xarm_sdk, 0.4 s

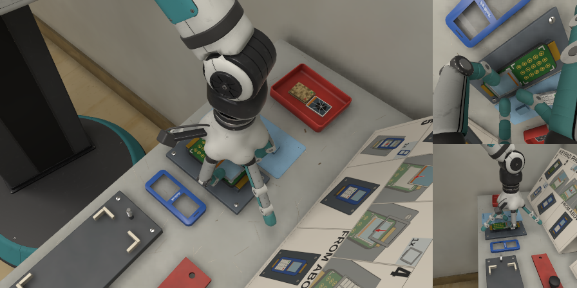R 569 257 38, 0 0 -100, -22 98 0, 33, tips 0 -24 133, 113 -36 129, 15 20 133, -15 20 133, -113 -37 129. Camera 821 29 658, -41 32 -85, 59 81 2
arm.set_servo_cartesian([569.3, 257.2, 38.3, -180.0, 0.1, -167.3])
arm.set_gripper_position(176)
arm.move_thumb(0.0, -23.7, 132.8)
arm.move_index(112.7, -36.3, 129.4)
arm.move_middle(14.8, 19.9, 132.9)
arm.move_ring(-14.5, 19.8, 132.6)
arm.move_little(-112.9, -36.9, 129.0)

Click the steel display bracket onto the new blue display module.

arm.set_servo_cartesian([569.1, 257.3, 36.2, -179.9, 0.0, -167.8])
arm.set_gripper_position(124)
arm.move_thumb(0.0, -20.1, 130.5)
arm.move_index(111.1, -36.4, 130.4)
arm.move_middle(11.4, 15.7, 130.8)
arm.move_ring(-11.7, 16.2, 130.5)
arm.move_little(-110.5, -35.5, 131.4)
